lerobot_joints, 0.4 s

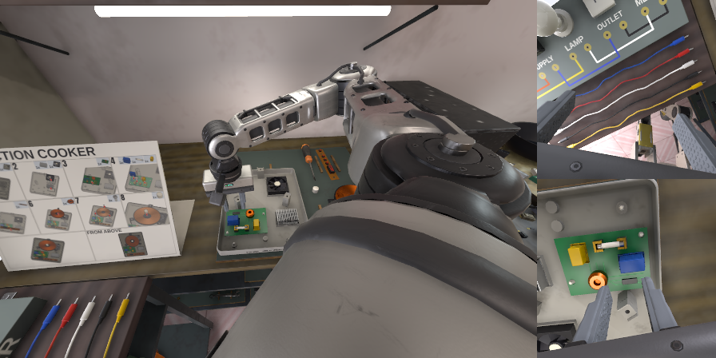R joints 86 64 -101 125 80 -79 103, 348 -242 887, 0 0 -100, 66 75 0, 35. L joints -29 129 35 107 122 -80 35, 404 295 1082, 0 0 -100, 0 -100 0, 110. Torso joints 411. Base. Head -52 45. Camera 90 -64 1287, 44 -56 -71, -79 -62 0
{"right_j1.pos": 86.4, "right_j2.pos": 64.3, "right_j3.pos": -101.0, "right_j4.pos": 125.1, "right_j5.pos": 80.4, "right_j6.pos": -79.3, "right_j7.pos": 103.1, "right_grip.pos": 31, "left_j1.pos": -29.0, "left_j2.pos": 129.3, "left_j3.pos": 34.7, "left_j4.pos": 106.5, "left_j5.pos": 122.4, "left_j6.pos": -80.1, "left_j7.pos": 35.0, "left_grip.pos": 100, "t1.pos": 411.1, "forward.pos": 0.0, "left.pos": 0.0, "turn_left.pos": 0.0, "pan.pos": -52.0, "tilt.pos": 44.9}

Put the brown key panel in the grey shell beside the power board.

{"right_j1.pos": 87.7, "right_j2.pos": 76.3, "right_j3.pos": -98.9, "right_j4.pos": 114.7, "right_j5.pos": 84.9, "right_j6.pos": -80.3, "right_j7.pos": 49.8, "right_grip.pos": 41, "left_j1.pos": -29.1, "left_j2.pos": 129.2, "left_j3.pos": 34.6, "left_j4.pos": 106.6, "left_j5.pos": 122.3, "left_j6.pos": -80.0, "left_j7.pos": 35.0, "left_grip.pos": 100, "t1.pos": 411.1, "forward.pos": 0.1, "left.pos": 0.1, "turn_left.pos": 0.0, "pan.pos": -52.0, "tilt.pos": 44.9}
